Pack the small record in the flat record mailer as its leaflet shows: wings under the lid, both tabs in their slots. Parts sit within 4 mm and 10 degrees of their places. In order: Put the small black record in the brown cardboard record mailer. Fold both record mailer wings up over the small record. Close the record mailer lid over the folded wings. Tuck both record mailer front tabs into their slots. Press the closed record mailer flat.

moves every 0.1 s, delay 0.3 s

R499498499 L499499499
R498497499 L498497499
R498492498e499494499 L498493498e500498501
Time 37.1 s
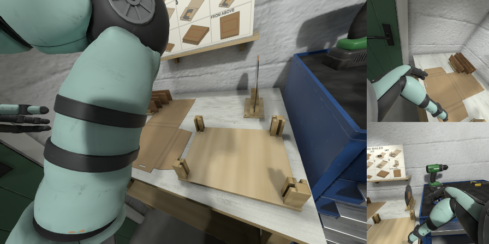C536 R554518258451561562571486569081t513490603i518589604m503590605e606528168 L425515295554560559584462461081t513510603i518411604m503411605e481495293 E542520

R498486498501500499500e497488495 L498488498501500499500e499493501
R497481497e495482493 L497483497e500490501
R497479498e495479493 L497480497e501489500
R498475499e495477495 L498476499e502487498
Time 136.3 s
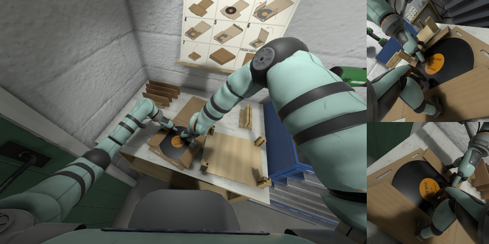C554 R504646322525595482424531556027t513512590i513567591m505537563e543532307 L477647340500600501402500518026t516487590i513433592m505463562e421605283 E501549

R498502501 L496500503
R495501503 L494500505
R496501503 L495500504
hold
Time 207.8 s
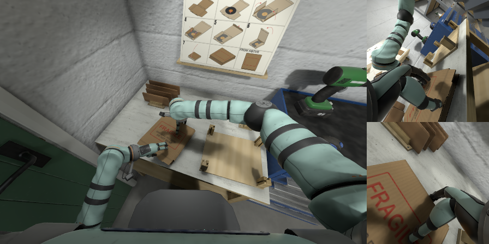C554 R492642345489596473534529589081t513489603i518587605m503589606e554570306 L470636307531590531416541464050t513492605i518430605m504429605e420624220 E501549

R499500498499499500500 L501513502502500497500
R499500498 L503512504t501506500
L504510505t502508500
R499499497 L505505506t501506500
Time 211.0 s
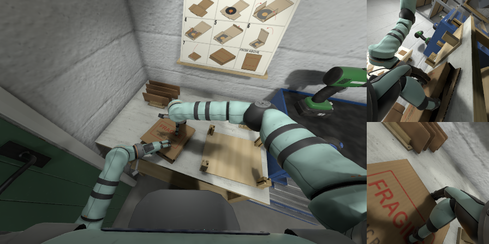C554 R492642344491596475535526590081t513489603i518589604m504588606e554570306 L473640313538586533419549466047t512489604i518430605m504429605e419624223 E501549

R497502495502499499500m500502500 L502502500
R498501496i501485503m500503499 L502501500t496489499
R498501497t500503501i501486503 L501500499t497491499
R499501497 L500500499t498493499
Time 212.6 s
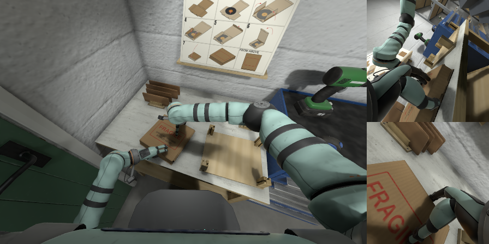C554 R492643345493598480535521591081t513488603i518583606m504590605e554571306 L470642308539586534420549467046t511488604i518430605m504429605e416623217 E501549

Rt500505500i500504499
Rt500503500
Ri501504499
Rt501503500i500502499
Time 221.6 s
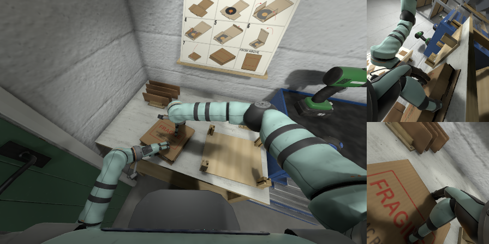C554 R491642343490596475534527590081t513489603i517591603m504590606e554571306 L472641311538586534420549466051t514493605i518429605m504429605e419624220 E501549

Ri501491503
R500500497501500500500
R499500497502500499500 L502501500
R499501496504499498500i500491502 L502503500
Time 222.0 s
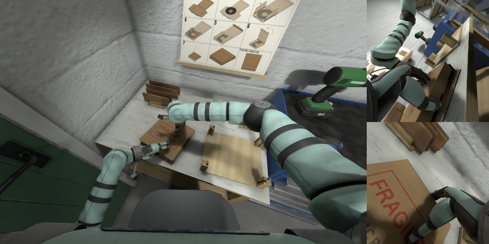C554 R491642343490596475534527590081t513488603i518590604m504589606e554571306 L472641311538586534420549466050t513492604i518429605m504429605e419624220 E501549

R499501496504499499500t500504501i500491502 L502503500500500501500
R499501496503499499500 L502502500499500503500t496494500
R500501497503500499500 L502502501499500503500
Rt500505502 L501502500499500502500
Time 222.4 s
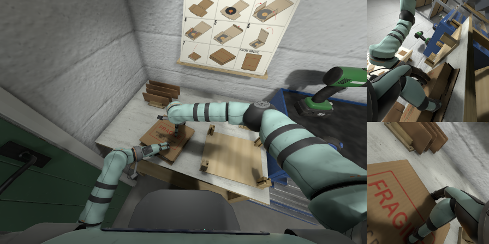C554 R491643343492597478534524591081t513487603i518589604m504589606e554571306 L472641310538586534420549466050t513492604i518429605m504429605e419624220 E501549

R500502498502499499500i500491503 L501501500499500502500i500501500
Rt500506502i500490503 L501501500t498497500
Ri500489502 L501501499500500501500
Rt500507502i500488502 Lt498498500
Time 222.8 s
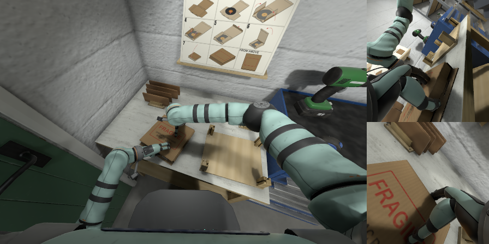C554 R491643344492598480535521591081t513487602i518588604m504589606e554571306 L472642311534588532418545464048t512490604i518428605m504429605e419624221 E501549

Rt499508502 L500501499t498499500
Ri499489503 L500501498t499500501i501503501
R500501497t499509503i499488503
Rt500510503 Lt500502500m500501500
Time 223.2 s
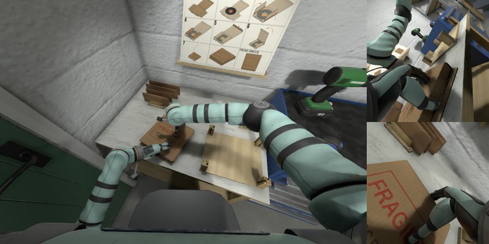C554 R491643344493598481535521592081t513487602i518587605m504589606e553571306 L472642310533589532418544464048t511489604i517428605m503429605e419624221 E501549

hold
Rt500511503i500488502 Lt500503500i501504500
hold
Rt499512503 L500501499t501504500
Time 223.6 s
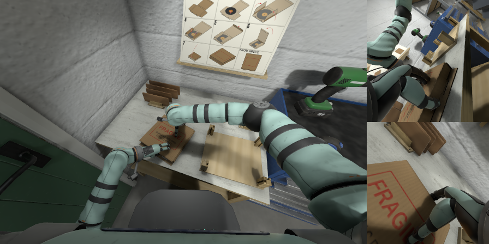C554 R491643344493598481534520592081t513487602i517586605m504589606e554571306 L472642310533589532418544464047t511489605i518428606m504429605e419624221 E501549

R500501498 L499501498501500498500t501504500
L498501498t501505500i500503499
Rt499513503 L498501498501501499500t502505500
R500502498 L499501498t502506500
Rt500514503 L499501498
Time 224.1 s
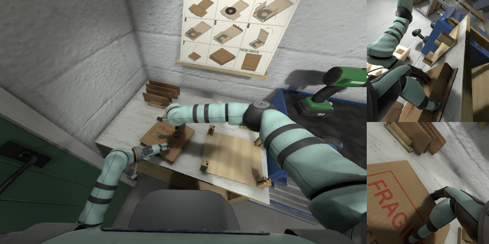C554 R491643344493598481534521592081t513487602i517586605m504589606e553571306 L471642310535588533418545464047t511489605i519430606m504429605e418624220 E501549

R500501498 Lt502507500i499498500
L499501498
R501501499t499512502 Lt502508500
Rt499510502 Lt503508500
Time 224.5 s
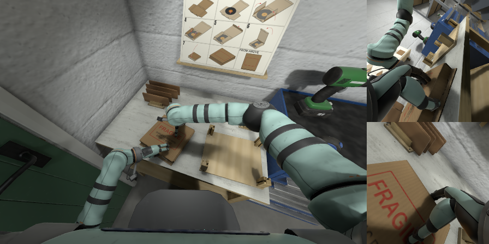C554 R491643344493598481534521592081t513488603i517586605m504589606e553571306 L471642309535588533418546465046t512490604i518432605m504429605e418624220 E501549

Rt499509502
Rt499507501i500489502 Lt503509500
R500502498t499506500
Rt499505500e498498501 L500501499t503510499
hold
Lt504510499
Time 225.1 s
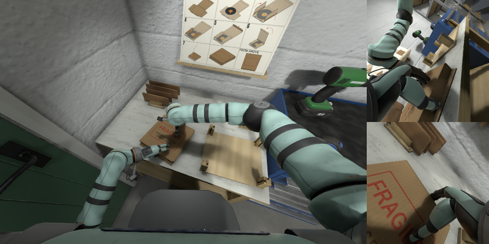C554 R492643344493598480534521592081t513490603i518585605m504589606e554571306 L471642309535588533418546465047t512490604i517430605m504429605e417624219 E501549

Lt504510500
R500501498
hold
hold
Lt504510500
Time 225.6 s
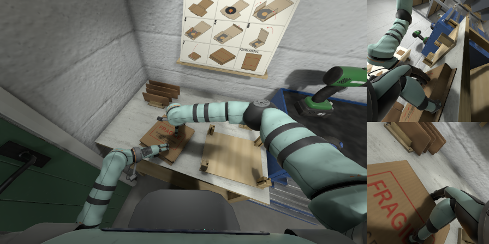C554 R491642344493598481534521592081t513490602i518585605m504589606e553570306 L471642309535588533418546465049t512492604i517430605m504429605e417624219 E501549

hold
Rt500505501
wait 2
L499502498
L498502497
L492500494498499502500
L485498492496498506500e492497496
L487498494495498509500t501502500e494498500
L495501497495499510500t498494500
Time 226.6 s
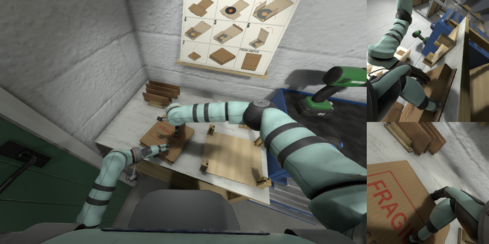C554 R491642344493598481534520592081t513490602i518585605m504589606e553570306 L470641308535588533418545465049t513492604i517430605m504429605e417623219 E501549

R502498501499500501500 L500502499496499507500t497492500
R504493505496500502500 L501502500i501500501
R504480504 L501493501501500500500
R501464500502500499500t500499501 L501478501503501496500
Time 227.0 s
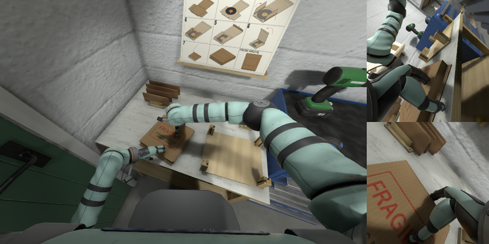C554 R492643344493598480534521592081t512490602i518583605m504589606e553570307 L466642306523594527414532460055t515497604i517429605m503429605e415623220 E501549

R500468498504500498500t500497501i500505500 L501475500503501495500
R501484498t500496500i500512498 L501487498
Ri500512497
Ri500508498
